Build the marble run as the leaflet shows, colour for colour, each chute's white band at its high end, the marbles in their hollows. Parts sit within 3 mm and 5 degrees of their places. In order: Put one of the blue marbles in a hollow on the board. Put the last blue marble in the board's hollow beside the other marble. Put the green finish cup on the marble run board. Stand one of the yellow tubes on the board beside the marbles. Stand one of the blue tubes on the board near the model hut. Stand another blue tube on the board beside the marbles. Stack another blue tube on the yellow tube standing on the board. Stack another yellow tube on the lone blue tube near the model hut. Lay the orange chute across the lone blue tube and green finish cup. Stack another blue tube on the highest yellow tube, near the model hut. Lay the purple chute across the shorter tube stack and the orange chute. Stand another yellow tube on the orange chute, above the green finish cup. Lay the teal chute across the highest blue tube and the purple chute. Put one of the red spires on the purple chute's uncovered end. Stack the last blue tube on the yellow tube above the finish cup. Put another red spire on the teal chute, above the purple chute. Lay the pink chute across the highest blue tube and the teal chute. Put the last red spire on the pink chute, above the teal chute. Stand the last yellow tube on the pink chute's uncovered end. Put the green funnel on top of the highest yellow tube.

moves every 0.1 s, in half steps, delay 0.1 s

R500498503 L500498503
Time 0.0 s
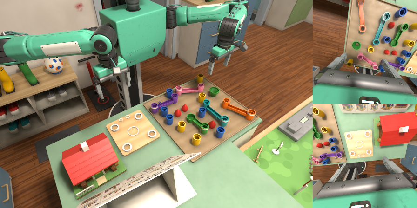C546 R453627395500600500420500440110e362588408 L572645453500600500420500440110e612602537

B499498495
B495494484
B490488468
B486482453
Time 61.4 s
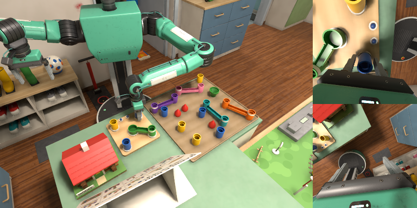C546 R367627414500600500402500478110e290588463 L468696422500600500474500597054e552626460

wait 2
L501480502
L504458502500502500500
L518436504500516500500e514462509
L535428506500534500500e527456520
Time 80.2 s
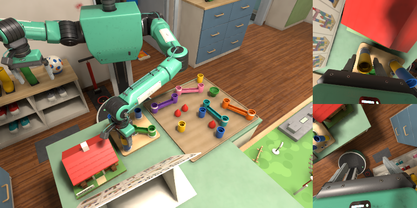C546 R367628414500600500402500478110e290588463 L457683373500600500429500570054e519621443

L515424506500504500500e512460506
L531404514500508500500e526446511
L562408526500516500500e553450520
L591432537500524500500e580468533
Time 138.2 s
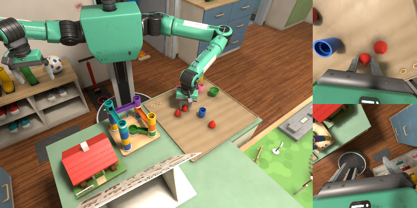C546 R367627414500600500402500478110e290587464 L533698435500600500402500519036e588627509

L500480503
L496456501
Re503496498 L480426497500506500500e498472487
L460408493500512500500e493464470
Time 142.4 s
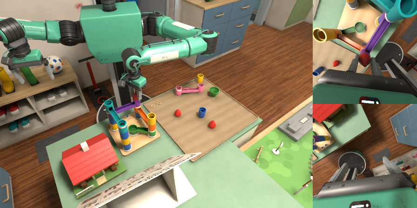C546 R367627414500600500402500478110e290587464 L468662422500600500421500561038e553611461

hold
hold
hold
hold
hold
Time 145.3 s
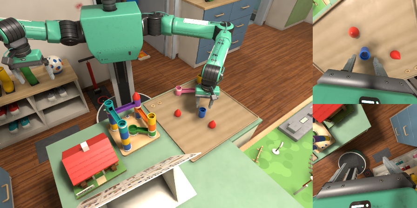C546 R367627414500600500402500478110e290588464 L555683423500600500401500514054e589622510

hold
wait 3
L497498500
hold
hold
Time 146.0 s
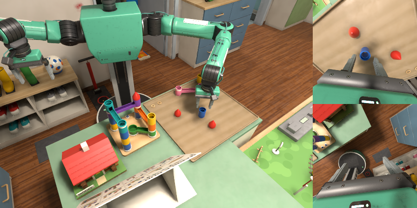C546 R367627414500600500402500478110e290588464 L555683423500600500401500514054e588622510

L498498501
hold
L498500501
L500518503
L500538503
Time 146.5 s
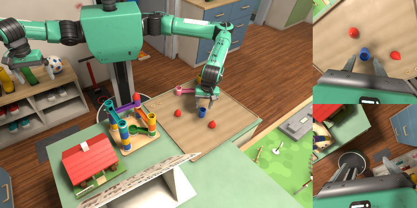C546 R367627414500600500402500478110e290588464 L554685423500600500401500514054e588622510

L501556502
L501560502
L500546503
L500522503500500500472
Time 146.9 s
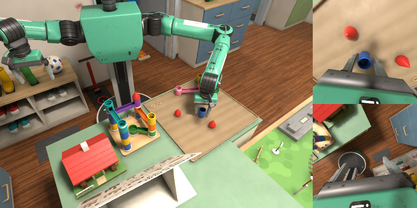C546 R367627414500600500402500478110e290588464 L554696423500600500401500514054e588626509

L500506500
L500502500
hold
hold
hold
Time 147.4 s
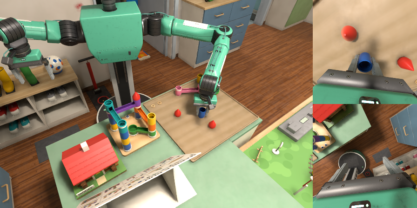C546 R367627414500600500402500478110e290588464 L555697423500600500401500514037e588627509

hold
L498482501e499488496
L496462501
L478436491
L457424483500498500500
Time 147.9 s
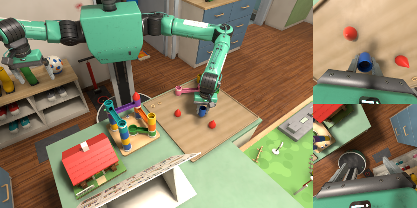C546 R367627414500600500402500478110e290588464 L553690422500600500401500514037e588624508

L436424471
L425432467500498500500
L418438464500496500500e469474433
L417440463e467470432
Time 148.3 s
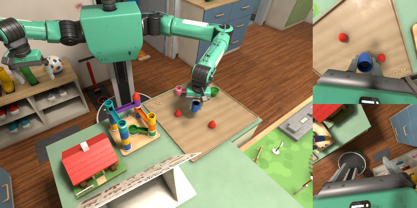C546 R367627414500600500402500478110e290588463 L538676415501600500401501512037e583619497

L415442464500498500500
L414444462498498501500
L417444463498496501500
L417444463
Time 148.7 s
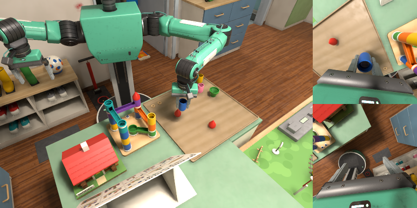C546 R367627414500600500402500478110e290588464 L520664407500600500400500510037e575614483

L415444464500498500500e444470432
L414446462500498500500e441470435
L415446461500496500500e433468435
L415452461
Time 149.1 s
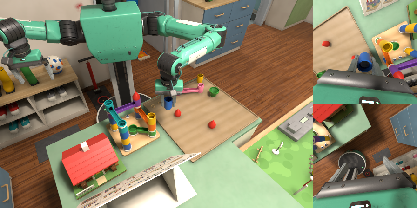C546 R367627414500600500402500478110e290587464 L502652399500600500400500508037e562607469

L422466466498498501500
L434484472
L460502483
L482514493
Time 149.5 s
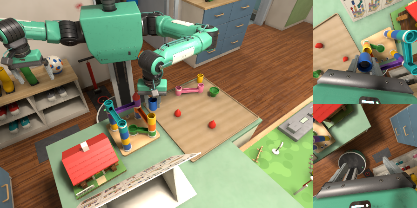C546 R367628414500600500402500478110e290588464 L488649392500600500400500507037e551605460

L497512500
L500504503
hold
hold
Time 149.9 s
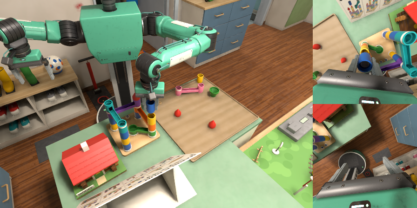C546 R367627414500600500402500478110e290588464 L487650392500600500400500507037e551606460

hold
hold
L504498502
L505498504
hold
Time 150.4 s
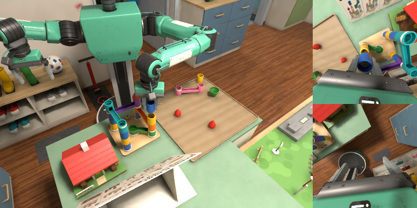C546 R367627414500600500402500478110e290588464 L487650392500600500400500507037e551606460

hold
hold
L502510503
L502522503
L502530503
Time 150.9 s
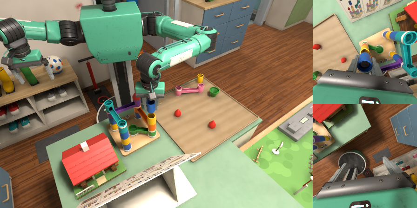C546 R367627414500600500402500478110e290588464 L487652392500600500400500507037e552608460

L502528503e498506497
L502518503e498504497
L501506502500500500500
hold
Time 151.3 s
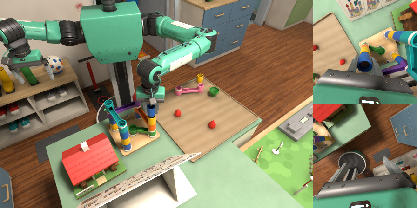C546 R367627414500600500402500478110e290588464 L487657392500600500400500507037e552609460

hold
hold
L501502504
L501506504
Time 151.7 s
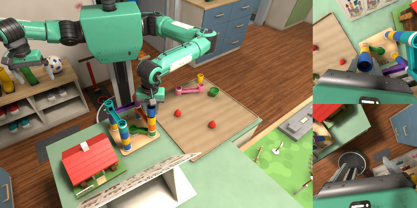C546 R367628414500600500402500478110e290588464 L487658392500600500400500507037e552609460

L502512503
L501516502
L501514502
L500510503
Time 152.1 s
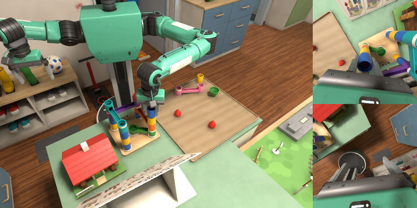C546 R367628414500600500402500478110e290588464 L487661392500600500400500507037e552611460

hold
L502502503
hold
hold
L502502503500500500517
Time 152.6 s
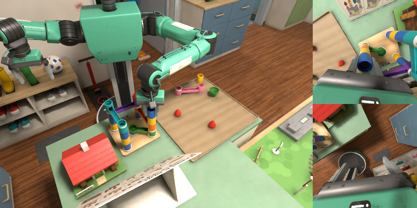C546 R367627414500600500402500478110e290588464 L487661392500600500400500507037e552611460

hold
hold
hold
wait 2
L501478502
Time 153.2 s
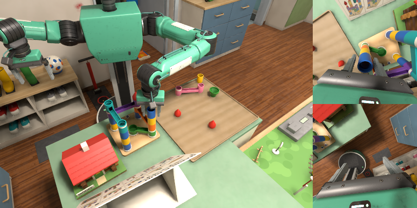C546 R367627414500600500402500478110e290588464 L487662392500600500400500507054e552611460

L501454502
L505424506500498500500
L511410514500496500500e502456509
L526426528500496500500e520464523
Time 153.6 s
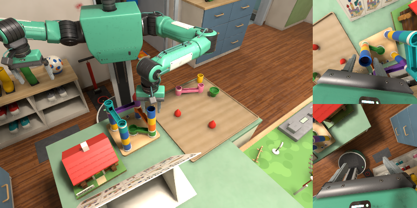C546 R367628414500600500402500478110e290588464 L488650393500600500400500506054e552605461

L540458540500496500500e534480532
L554504552500494500500
L563540560500494500500
L565564563501494502500
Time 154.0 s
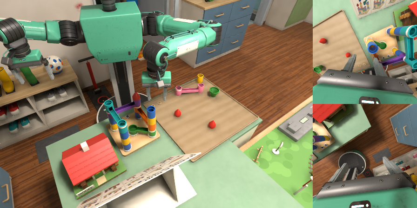C546 R367627414500600500402500478110e290588464 L497645402500600500400500502054e563605470

L561572561501492502500
L557574559500492500500
L556576558500494500500
L558578557502494499500e543530560
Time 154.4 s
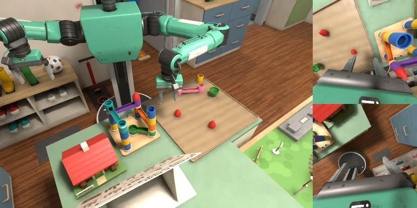C546 R367627414500600500402500478110e290588464 L510661414500600499400500497054e575614484

L555580553502492499500
L545576546500494500500
L534570535
L521554522500498500500
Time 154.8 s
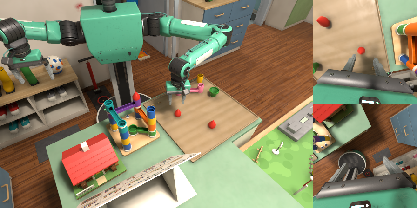C546 R367627414500600500402500478110e290588464 L520678424500600500400500493054e582620495

L508536511
L501516504
hold
hold
